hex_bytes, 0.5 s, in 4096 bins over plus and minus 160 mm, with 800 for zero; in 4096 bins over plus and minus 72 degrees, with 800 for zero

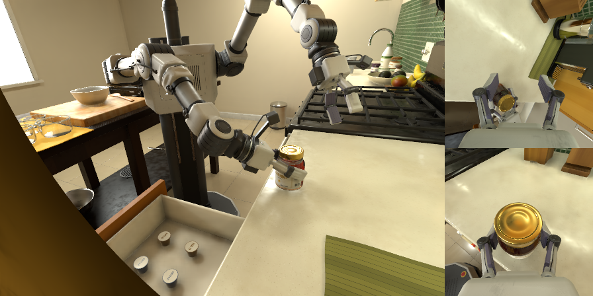R 165 302 503, 87 47 12, 14 -1 -99, 68. L 278 178 519, 18 81 -57, 3 -58 -81, 76. Camera 514, -2 43 90, 100 6 0

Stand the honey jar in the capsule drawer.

83789C6387DB7FA81B7BB801802808800800800349
